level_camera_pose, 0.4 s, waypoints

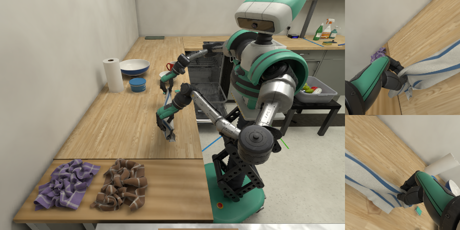R -41 542 1032, -1 100 0, -100 -1 -5, 0, tips 15 35 125, 20 50 125, 5 49 126, -12 47 122, -28 84 109. L -41 542 690, -2 100 0, 100 2 0, 0, tips 20 -44 121, 22 -60 124, 6 -49 126, -13 -49 122, -27 -51 109. Base. Camera 1557, -1 57 82, 100 1 0
R490635508499600500400499495000t500500500i500500500m500500500r500500500l500500500 L490636423498600500600502500000t500500500i500500500m500500500r500500500l500500500 B500500500

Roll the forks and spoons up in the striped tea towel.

R489633508t503529488i500484493m500491495 L489633423t498486494i499509497m499510495
